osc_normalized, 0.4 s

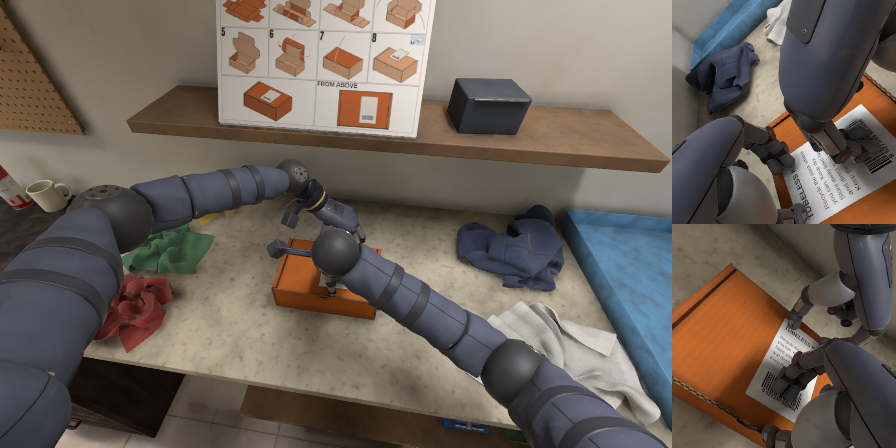R 489 66 915, -12 0 -99, 99 -1 -12, 30, tips 15 24 124, 23 70 125, 6 69 125, -10 40 66, -21 39 60. L 596 64 915, 2 -1 -100, 1 100 -1, 36, tips 15 -21 124, 23 -72 125, 6 -72 125, -10 -40 66, -21 -39 60. Base. Head 8 45. Camera 129 11 1464, 70 10 -70, 14 -99 0

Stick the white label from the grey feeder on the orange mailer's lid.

[-0.036, 0.001, 0.006, 0.007, 0.000, 0.003, 0.10, -0.001, -0.030, 0.000, 0.002, 0.040, -0.002, 0.000, 0.030, 0.000, 0.000, 0.000, 0.000, 0.000, 0.000, 0.000, 0.000, 0.000, 0.000, 0.000, 0.000, 0.000, 0.20, 0.000, 0.000, 0.000, 0.000, 0.000, 0.000, 0.000, 0.000, 0.000, 0.000, 0.000, 0.000, 0.000, 0.000, 0.000, 0.000, 0.000, 0.000, 0.000, 0.000]
